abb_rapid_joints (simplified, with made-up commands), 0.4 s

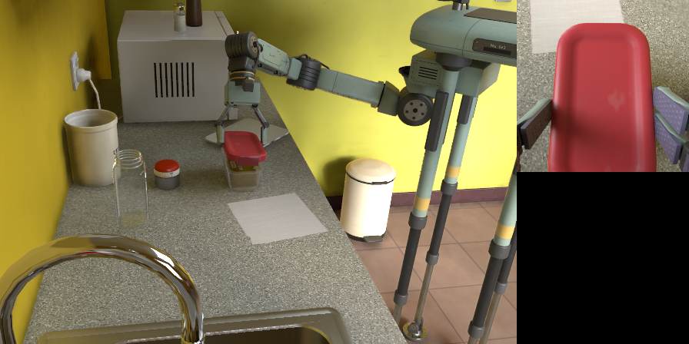R joints -23 99 -68 73 -71 86 -39, 443 597 101, -35 40 -85, 66 74 8, 97. Torso joints 583. Camera -315 1574 647, 52 -72 -46, -80 -60 4
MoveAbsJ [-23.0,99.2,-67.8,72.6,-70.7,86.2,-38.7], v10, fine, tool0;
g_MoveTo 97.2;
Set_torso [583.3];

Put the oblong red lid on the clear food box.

MoveAbsJ [-22.8,98.6,-68.3,73.3,-71.2,85.7,-38.6], v10, fine, tool0;
g_MoveTo 94.2;
